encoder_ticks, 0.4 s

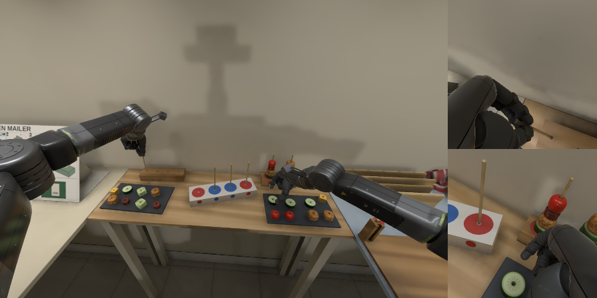R joints 74 41 -79 91 -114 50 -131, 567 -104 58, -7 34 -94, 98 20 0, 37, tips 15 11 124, 15 83 125, 6 43 75, -10 40 67, -21 39 59. L joints 100 44 -103 59 63 -76 76, 633 462 137, 0 0 -100, -55 -83 0, 0, tips 15 -42 124, 21 -55 125, 6 -50 125, -10 -40 61, -21 -40 55. Torso joints 332. Base. Camera 90 15 545, 83 14 -54, 16 -99 0
2891,2510,1150,3086,747,2616,555,37,15,11,124,15,83,125,6,43,75,-10,40,67,-21,39,59,3181,2548,875,2719,2765,1183,2912,0,15,-42,124,21,-55,125,6,-50,125,-10,-40,61,-21,-40,55,332,0,0,2048

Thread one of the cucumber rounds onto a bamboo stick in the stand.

2889,2510,1150,3085,747,2615,555,37,15,11,124,15,83,125,6,44,74,-10,40,67,-21,39,60,3232,2548,876,2737,2781,1135,2899,0,15,-44,123,21,-53,124,6,-50,125,-10,-40,62,-20,-40,55,333,0,0,2048
